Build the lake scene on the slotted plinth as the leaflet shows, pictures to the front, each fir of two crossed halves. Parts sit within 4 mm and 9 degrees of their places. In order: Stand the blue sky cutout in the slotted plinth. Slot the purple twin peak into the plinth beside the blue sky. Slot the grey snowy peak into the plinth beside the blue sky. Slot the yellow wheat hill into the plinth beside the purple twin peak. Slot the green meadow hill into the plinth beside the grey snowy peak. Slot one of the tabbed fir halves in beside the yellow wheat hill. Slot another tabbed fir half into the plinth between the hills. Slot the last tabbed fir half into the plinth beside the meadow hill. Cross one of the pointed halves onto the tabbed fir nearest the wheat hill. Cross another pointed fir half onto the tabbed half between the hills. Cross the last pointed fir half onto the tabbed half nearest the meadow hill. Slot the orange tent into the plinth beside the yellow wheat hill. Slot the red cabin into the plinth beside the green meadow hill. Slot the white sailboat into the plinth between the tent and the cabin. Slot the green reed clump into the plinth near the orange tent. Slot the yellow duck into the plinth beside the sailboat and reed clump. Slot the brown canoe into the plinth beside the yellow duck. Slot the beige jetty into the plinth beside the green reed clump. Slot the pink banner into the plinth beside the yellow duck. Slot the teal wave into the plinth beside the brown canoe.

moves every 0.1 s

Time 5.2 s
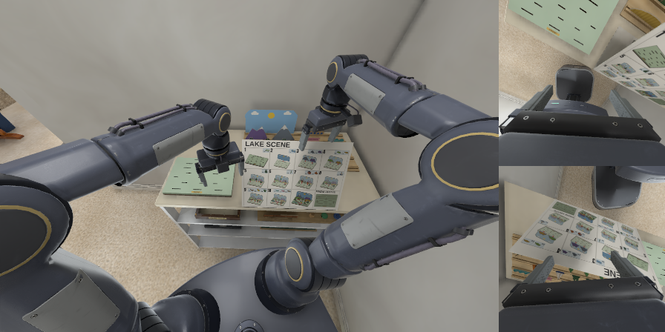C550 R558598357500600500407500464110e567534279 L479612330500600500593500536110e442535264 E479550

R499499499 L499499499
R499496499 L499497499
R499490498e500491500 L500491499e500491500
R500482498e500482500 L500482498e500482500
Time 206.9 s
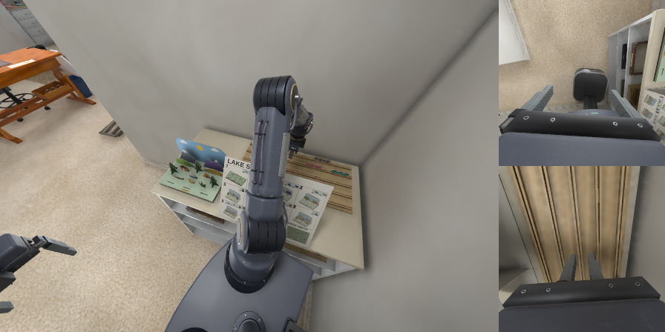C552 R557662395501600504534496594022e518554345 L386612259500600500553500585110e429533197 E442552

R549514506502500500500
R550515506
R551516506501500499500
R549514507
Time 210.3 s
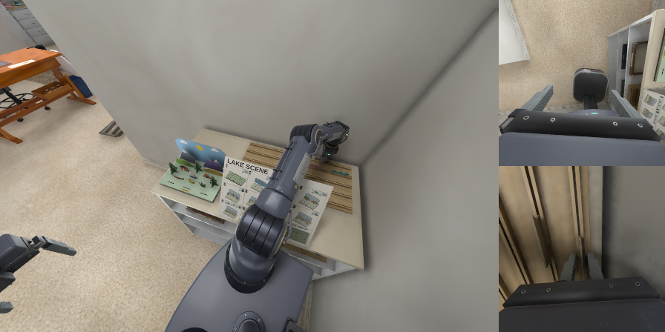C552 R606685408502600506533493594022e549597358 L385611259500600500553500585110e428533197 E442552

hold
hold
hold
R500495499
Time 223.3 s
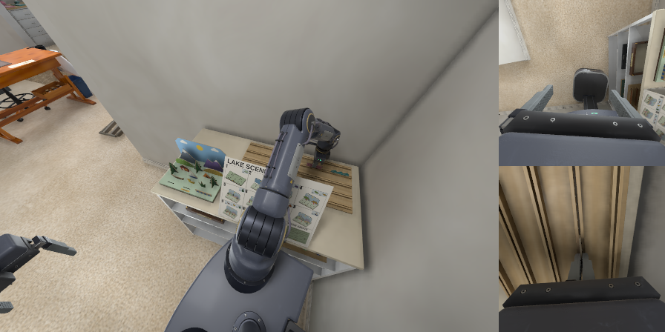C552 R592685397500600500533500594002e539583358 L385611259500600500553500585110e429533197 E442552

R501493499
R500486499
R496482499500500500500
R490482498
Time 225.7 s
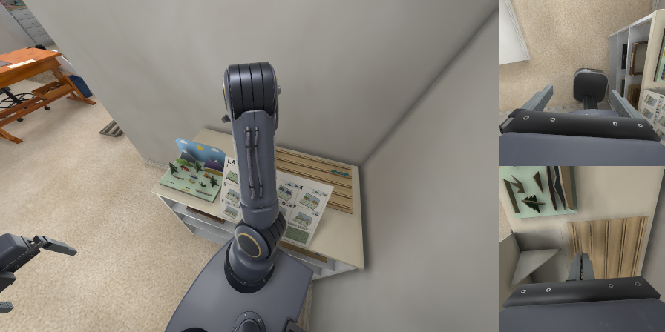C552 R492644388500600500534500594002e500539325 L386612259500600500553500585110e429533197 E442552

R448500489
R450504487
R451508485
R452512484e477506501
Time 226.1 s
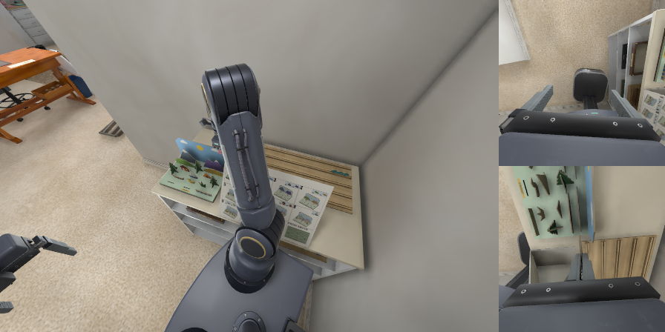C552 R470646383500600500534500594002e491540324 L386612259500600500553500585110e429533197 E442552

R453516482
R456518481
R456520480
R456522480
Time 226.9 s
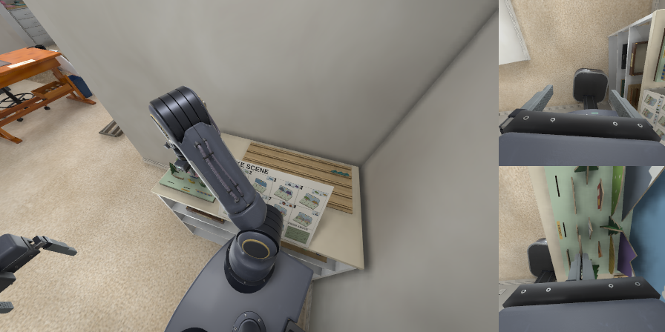C552 R432665367500600500534500594002e465551322 L386612259500600500553500585110e429533197 E442552

R470524485
R476523487
R484521492
R492519495
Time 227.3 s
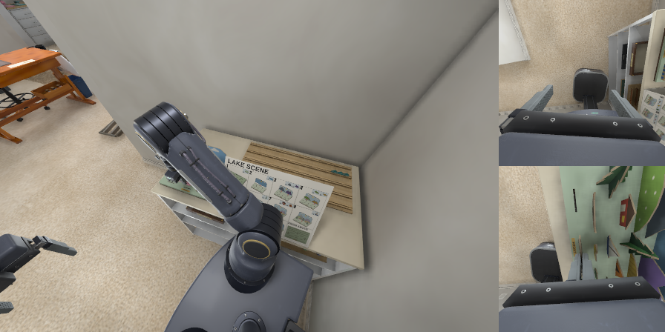C552 R421675362500600500534500594002e455559321 L386612259500600500553500585110e429533197 E442552

R498514498
R500509500
R501504500
R501501499
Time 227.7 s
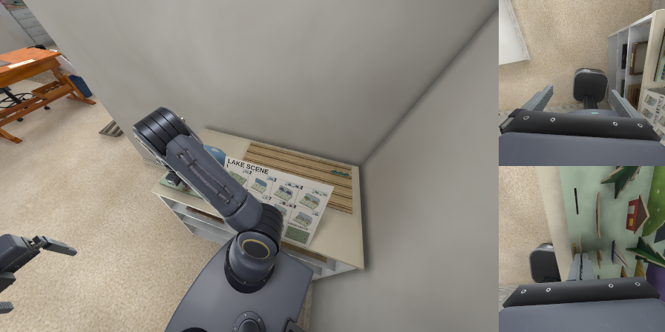C552 R420680361500600500534500594002e453562322 L386612259500600500553500585110e429533197 E442552

hold
hold
R501500500
R500502500
R500504500
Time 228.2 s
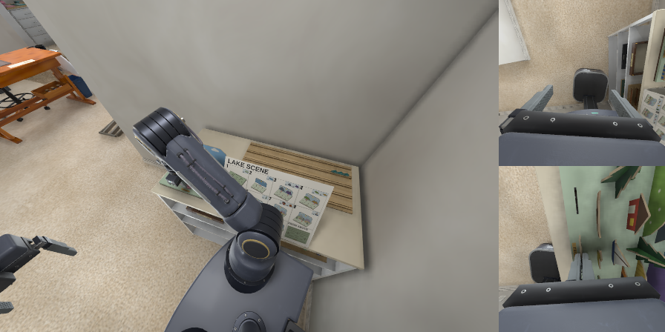C552 R420680361500600500534500594002e453562322 L386612259500600500553500585110e429533197 E442552

R501505499
hold
hold
hold
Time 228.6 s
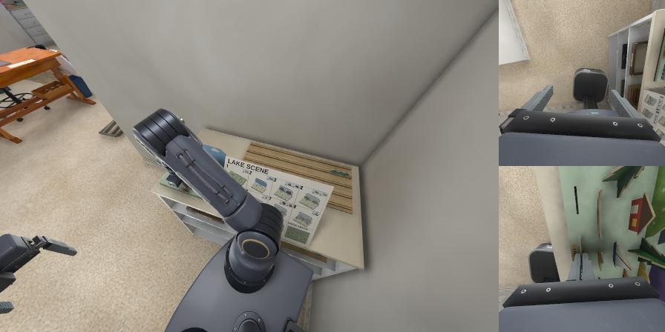C552 R420682361500600500534500594002e452563323 L386612259500600500553500585110e429533197 E442552

R501503499
R501506500500500500511
R501504500
hold
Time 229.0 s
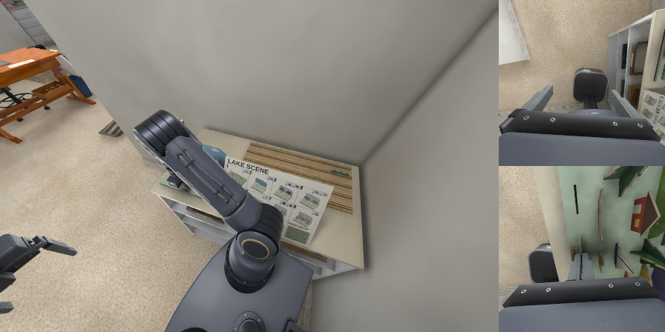C552 R420684361500600500534500594002e452564323 L386612259500600500553500585110e429533197 E442552

hold
hold
hold
hold
R500493499
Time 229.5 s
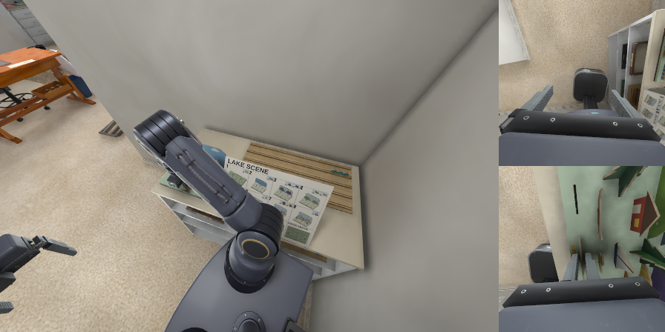C552 R420684361500600500534500594013e452564323 L386612259500600500553500585110e429533197 E442552

R501484499
R504475501
R508468504
R519465510
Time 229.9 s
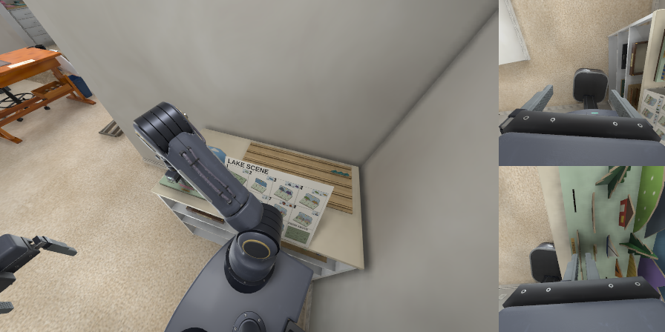C552 R422672363500600500534500594013e456558321 L386612259500600500553500585110e429533197 E442552

R530466516
R538469520
R543473521
R545479520e533486509
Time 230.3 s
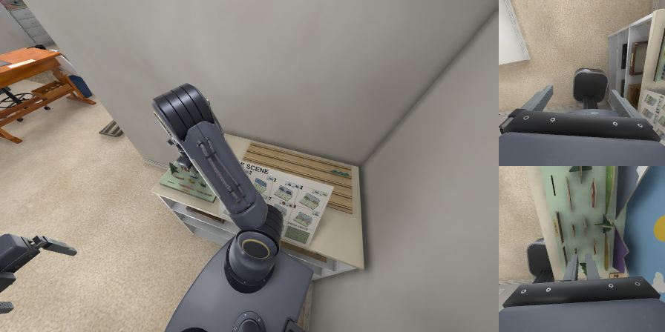C552 R439660371500600500534500594013e469549322 L386612259500600500553500585110e429533197 E442552

R547481519
R550484519
R549487517
R550489516
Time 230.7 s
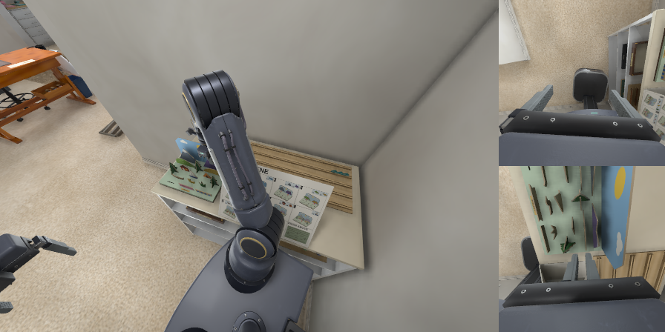C552 R460653380500600500534500594013e483543325 L386611259500600500553500585110e429533197 E442552

R552491514
R552494513
R553496511
R554498509
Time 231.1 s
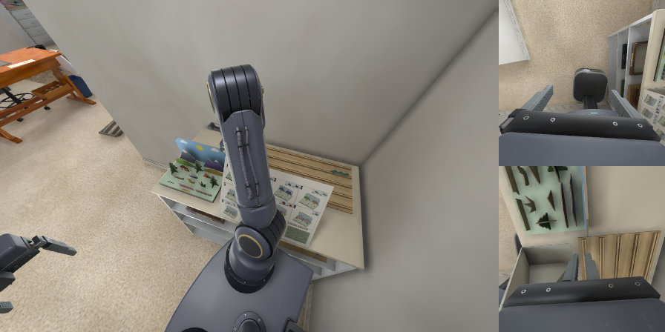C552 R482651385500600500534500594013e494541327 L386611259500600500553500585110e429533197 E442552

R554499507
R555501505
R555503503
R555505501
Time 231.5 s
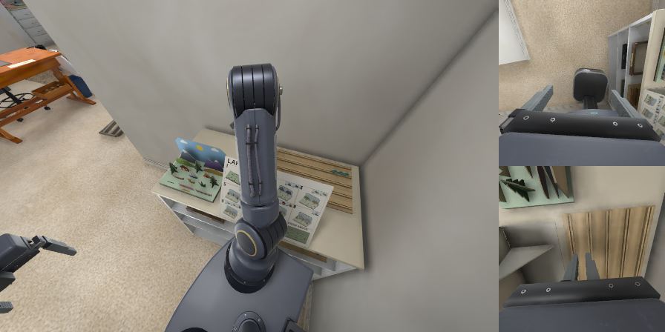C552 R505652388500600500534500594013e503541329 L386611259500600500553500585110e429533197 E442552

R553506499500500500509
R554507498
R554508497
R553508496
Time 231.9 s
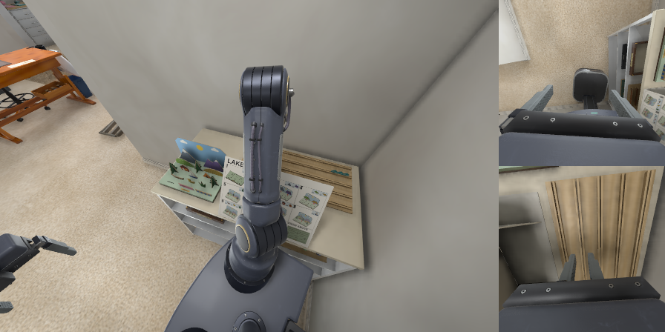C552 R528656387500600500534500594022e509543332 L386611259500600500553500585110e429533197 E442552

R554509495
R554510494
R552510493
R552510492
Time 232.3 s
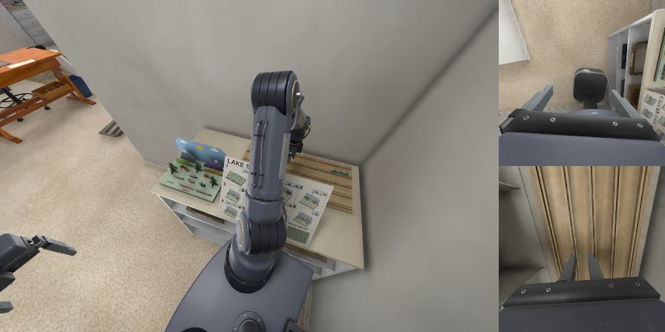C552 R551660385499600500534500594022e515548339 L386611259500600500553500585110e429533197 E442552

R552510492
R553511491
R551511491
R552511491
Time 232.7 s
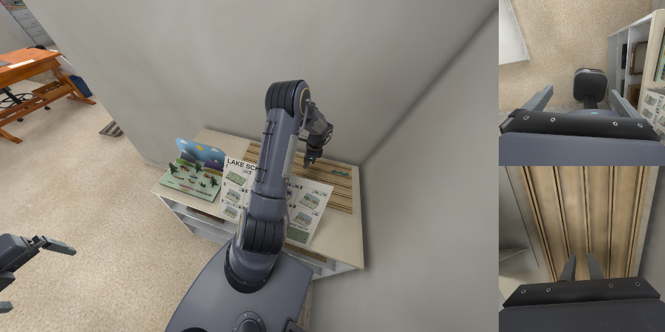C552 R574666382500600500534500594022e524556345 L385611259500600500553500585110e429533197 E442552

R552510491
R553510491
R553510491
R552510492
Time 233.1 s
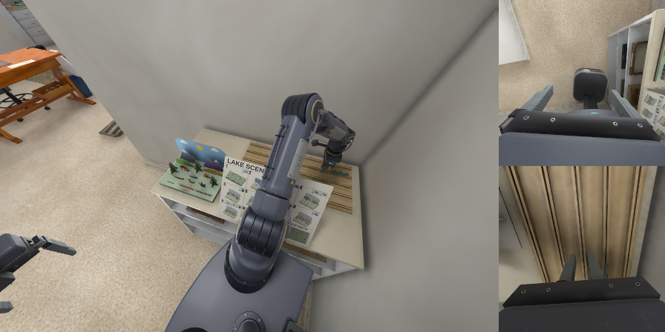C552 R597670378500600500534500594022e537566350 L385611259500600500553500585110e429533197 E442552

R549509493
R543507494
R539506494
R530505495
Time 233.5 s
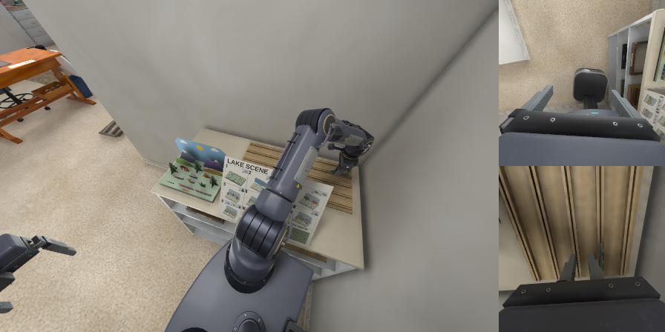C552 R615674376500600500534500594022e549578350 L385611259500600500553500585110e428533197 E442552

R525504496
R517503498
R510501499
R505500499
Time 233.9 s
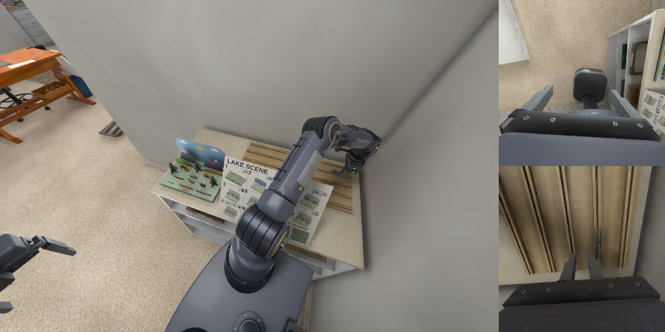C552 R621675376500600500534500594022e555583349 L385611259500600500553500585110e428533197 E442552

hold
R500500499500499500500
hold
R500499499
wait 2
R499499499
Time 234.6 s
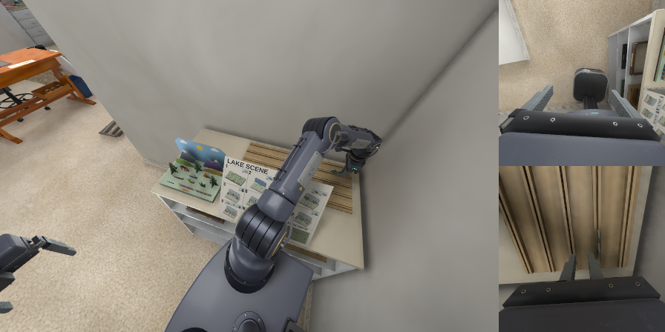C552 R621675376500600500533500594022e556584349 L385611259500600500553500585110e428533197 E442552

hold
hold
hold
R502501505
R504504511
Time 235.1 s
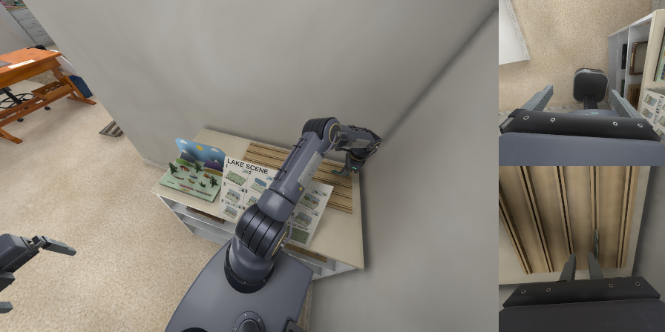C552 R622676378500600500533500594022e556585349 L385611259500600500553500585110e428533197 E442552

R506508517
R508510520
R506514514
R503516507
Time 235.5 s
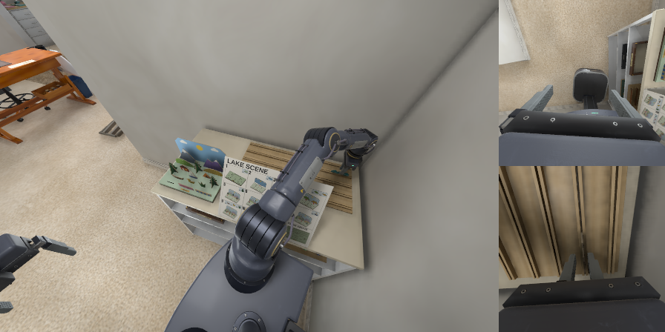C552 R624681384499600500533501594022e559594350 L385611259500600500553500585110e428533197 E442552

R500513503501501499500
R500509500
R500504499
hold
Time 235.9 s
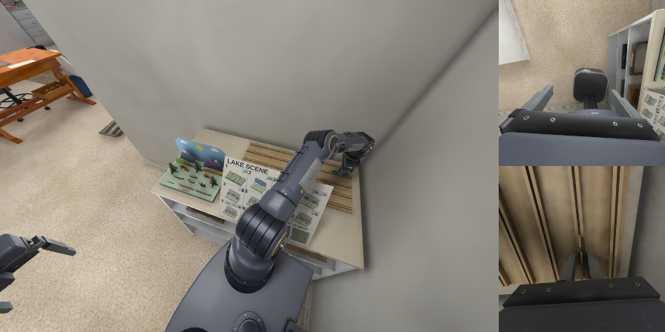C552 R625685385500600500534500594022e560597350 L385611259500600500553500585110e428533197 E442552

hold
R500499499500500500478
hold
hold
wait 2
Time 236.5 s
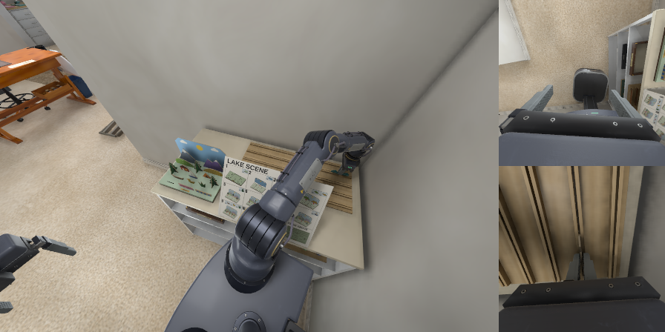C552 R625685385500600500534500594003e560598350 L385611259500600500553500585110e428533197 E442552

hold
R499498499
R499492499
R499485499
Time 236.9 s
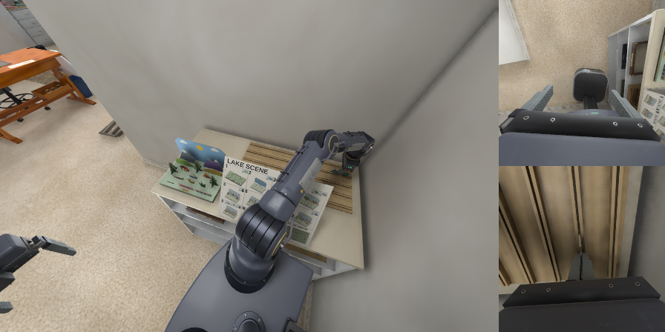C552 R624684385500600500534500594002e560597350 L385611259500600500553500585110e428533197 E442552

R495479499
R489477498
R477475498
R466474497
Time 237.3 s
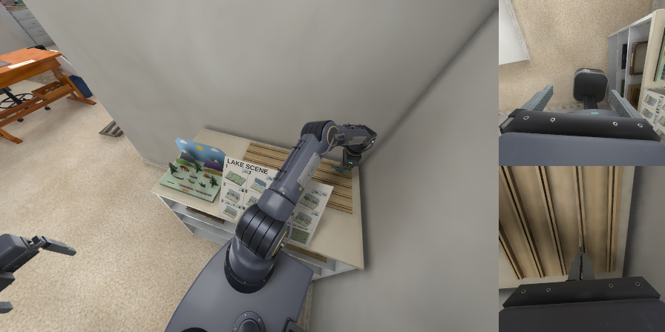C552 R619675385500600501534499594002e554586351 L385611259500600500553500585110e428533197 E442552

R457474497
R453476497
R451478498
R450480498
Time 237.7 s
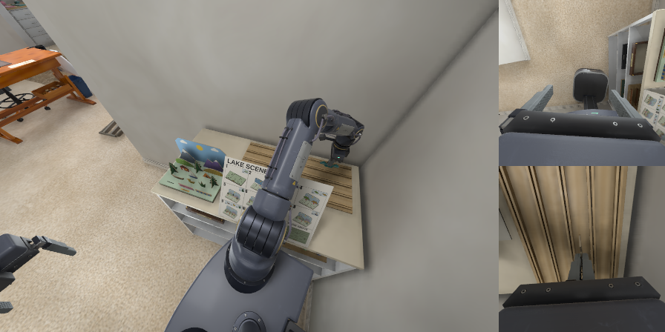C552 R600664384501600501534499594002e539568350 L385611259500600500553500585110e429533197 E442552

R450482498
R449483499
R449484500
R448485500
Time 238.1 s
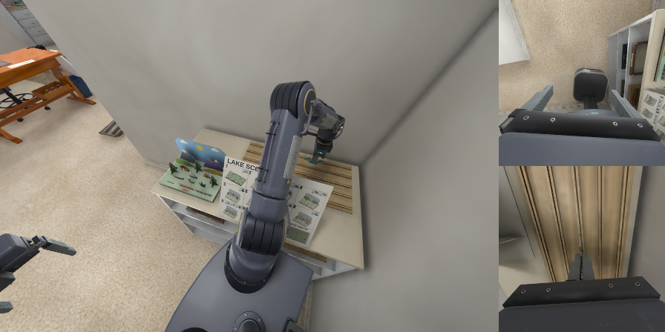C552 R578657384501600501534499594002e526555344 L385611259500600500553500585110e429533197 E442552

R449486499
R449487500
R449488500
R447489500
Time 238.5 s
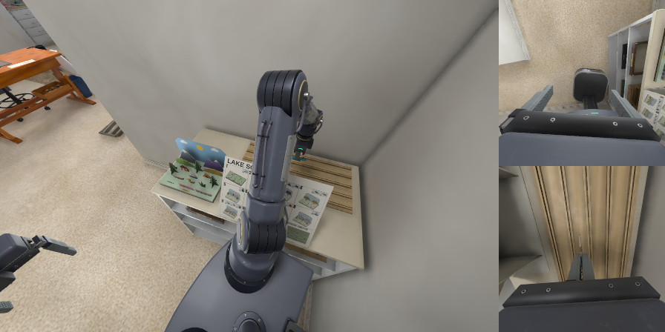C552 R555652385501600500534499594002e518545335 L386611259500600500553500585110e429533197 E442552

R448491499
R447492500
R449493500
R447493499
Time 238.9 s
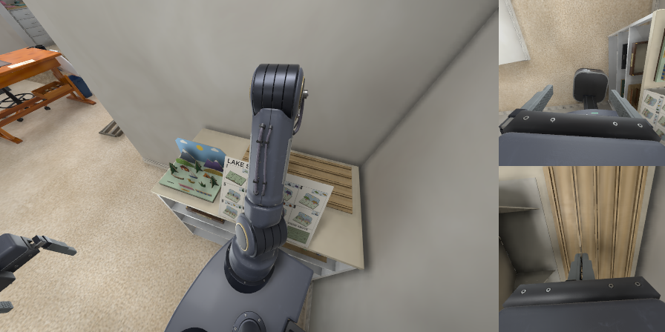C552 R532649385501600500534500594002e514540327 L386611259500600500553500585110e429533197 E442552

R448494499
R446496499
R448498499
R446498498
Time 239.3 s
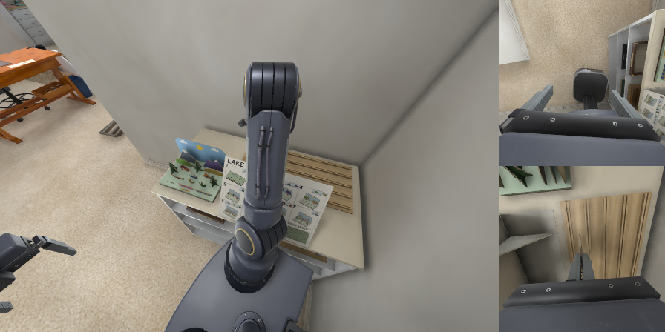C552 R509647385501600500534500594002e510538324 L386611259500600500553500585110e429533197 E442552

R448499498
R448500498
R447502497
R447503496
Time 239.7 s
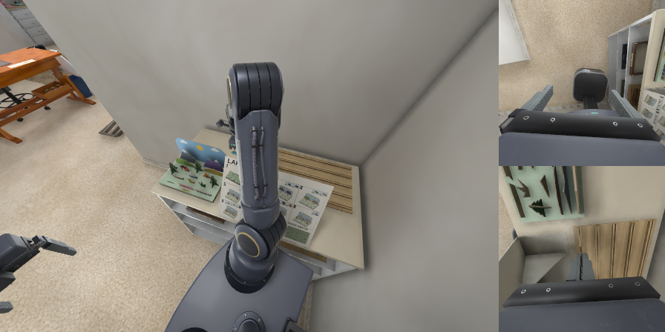C552 R487648384501600500534500594002e502539325 L386611259500600500553500585110e429533197 E442552

R447504496500500501500
R448504496
R447506495
R448507494
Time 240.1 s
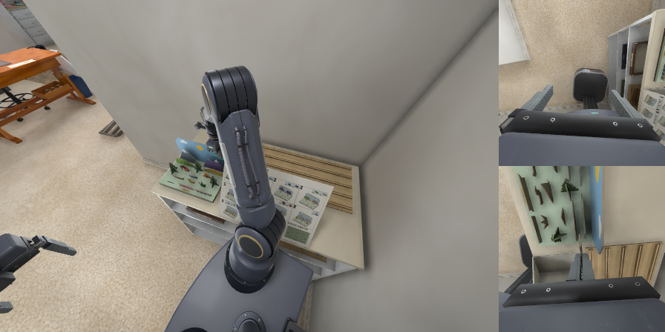C552 R463650383500600500534500594002e490542327 L386611259500600500553500585110e429533197 E442552

R449508493e472511504
R448509492
R450510492
R449511492
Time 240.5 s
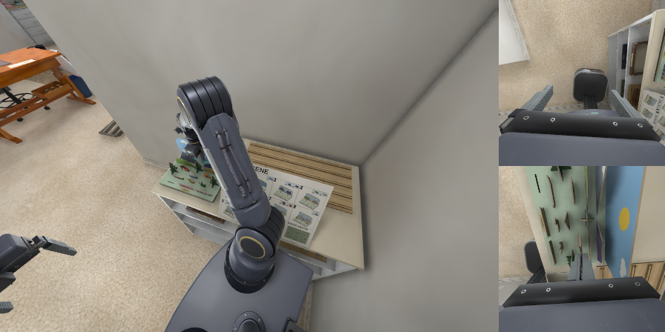C552 R441654380500600500534500594002e477548328 L386611259500600500553500585110e429533197 E442552

R448513491
R450514490
R451515488
R453517489
